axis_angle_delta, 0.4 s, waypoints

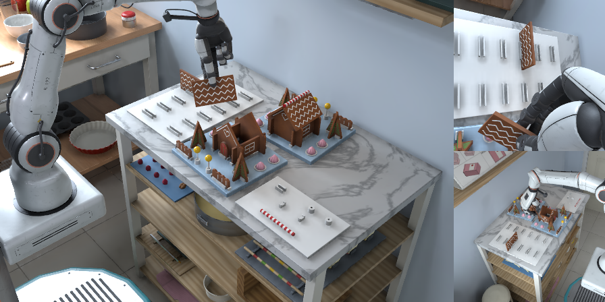R 622 -60 193, -16 -43 -89, 60 67 -43, 2, tips 21 54 176, 34 77 178, 9 78 177, -15 61 80, -31 59 72. Base. Camera -324 -1167 1031, 54 59 -61, 74 -67 1

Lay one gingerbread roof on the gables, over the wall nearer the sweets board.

position: -1.1 -9.7 2.2; rotation: -0.38 0.40 0.83 25.9; gripper: 0.0; thumb: 0.2 1.3 -0.4; index: -0.1 -0.7 -0.2; middle: 0.0 -0.5 -0.2; ring: 0.0 0.1 0.0; little: 0.1 0.0 0.0
